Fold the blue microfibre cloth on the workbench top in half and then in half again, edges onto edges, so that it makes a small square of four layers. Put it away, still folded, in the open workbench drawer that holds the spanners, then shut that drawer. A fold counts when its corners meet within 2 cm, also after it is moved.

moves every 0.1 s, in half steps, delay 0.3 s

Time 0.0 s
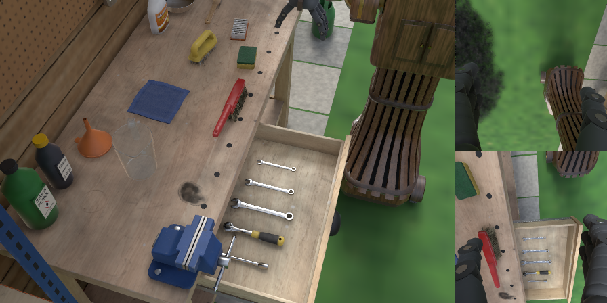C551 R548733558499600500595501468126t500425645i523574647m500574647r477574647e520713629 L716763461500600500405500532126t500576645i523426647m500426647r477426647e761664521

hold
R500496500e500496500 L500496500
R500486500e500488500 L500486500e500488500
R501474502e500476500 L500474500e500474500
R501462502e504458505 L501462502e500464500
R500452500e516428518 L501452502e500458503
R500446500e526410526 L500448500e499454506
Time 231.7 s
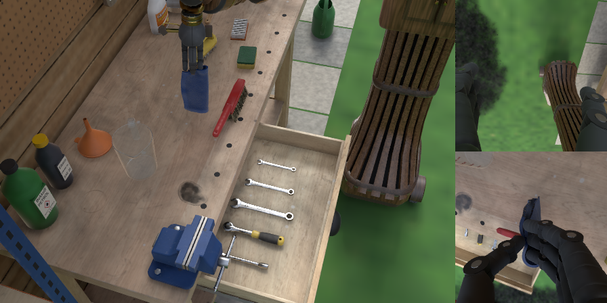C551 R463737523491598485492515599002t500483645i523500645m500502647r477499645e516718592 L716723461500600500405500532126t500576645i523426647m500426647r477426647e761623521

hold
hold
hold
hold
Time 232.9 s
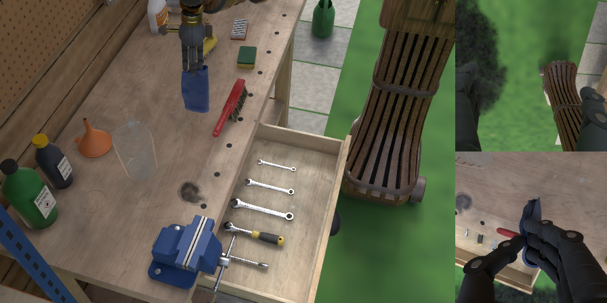C551 R463737523491598485492515599002t500483645i523500645m500502647r477499645e516718592 L716723461500600500405500532126t500576645i523426647m500426647r477426647e761623521

hold
hold
hold
hold
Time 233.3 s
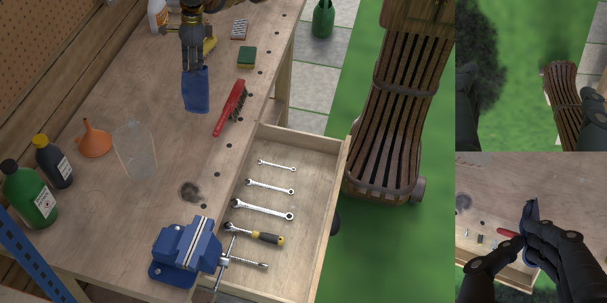C551 R463737523491598485492515599002t500483645i523500645m500502647r477499645e516718592 L716723461500600500405500532126t500576645i523426647m500426647r477426647e761623521

hold
hold
hold
hold
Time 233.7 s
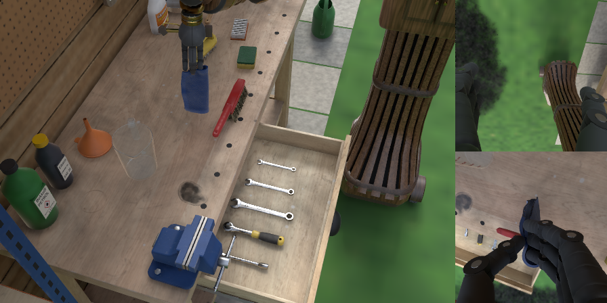C551 R463737523491598485492515599002t500483645i523500645m500502647r477499645e516718592 L716723461500600500405500532126t500576645i523426647m500426647r477426647e761623521

hold
hold
hold
hold
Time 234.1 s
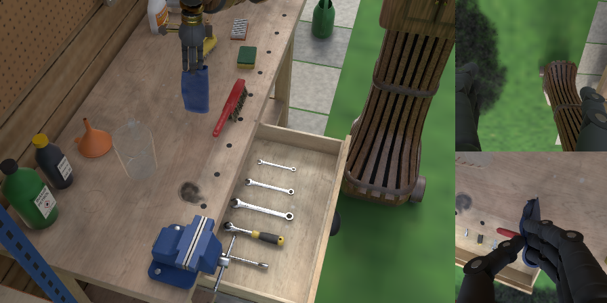C551 R463737523491598485492515599002t500483645i523500645m500502647r477499645e516718592 L716723461500600500405500532126t500576645i523426647m500426647r477426647e761623521

hold
hold
R498502514502500499500
R494504529505500496500
R489508543508500494500m500495498
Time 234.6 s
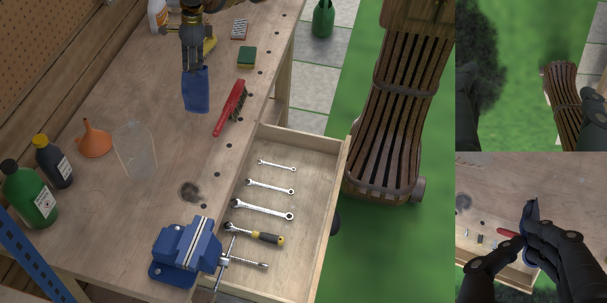C551 R463737523491598485492515599002t500483645i523500645m500502647r477499645e516718592 L716723461500600500405500532126t500576645i523426647m500426647r477426647e761623521

R487510554509500491500
R486512559509500491500
R484512563511500492500
R485512565511500492500
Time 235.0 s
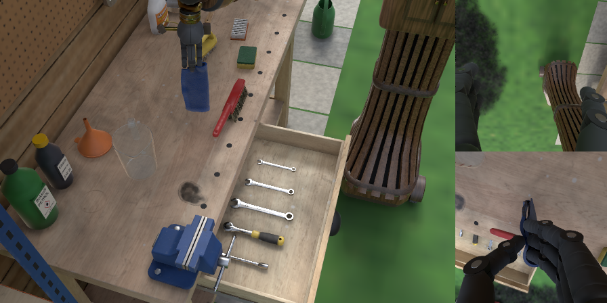C551 R462738528493599488493511599001t500483645i523500645m500502647r477499645e516717595 L716723461500600500405500532126t500576645i523426647m500426647r477426647e761623521

R485512565510500490500
R484512563510500490500
R486514562511500492500
R486514562511500492500
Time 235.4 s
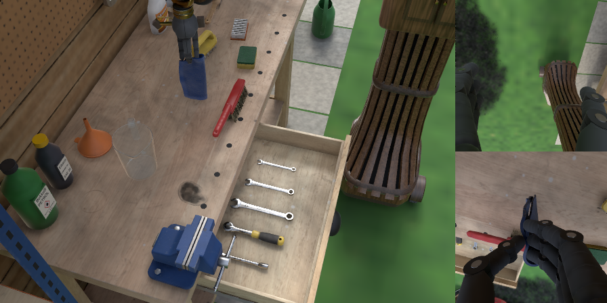C551 R459741542500600496493504600001t500483645i523500645m500502647r477499645e514712603 L716723461500600500405500532126t500576645i523426647m500426647r477426647e761623521

R486512562511500492500
R489514550510500493500
R492516533509500496500
R496518515510500503500t500504499
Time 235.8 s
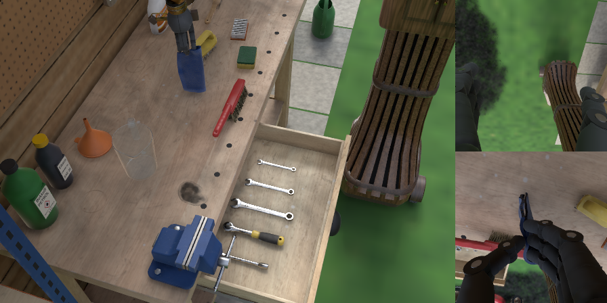C551 R456744554506600503493498600001t500483645i523500645m500502647r477499645e514707609 L716723461500600500405500532126t500576645i523426647m500426647r477426647e761623521

R500520503509500509500
R502520496508498511500
R503518488508498511500r500499500
R503516480505500511500
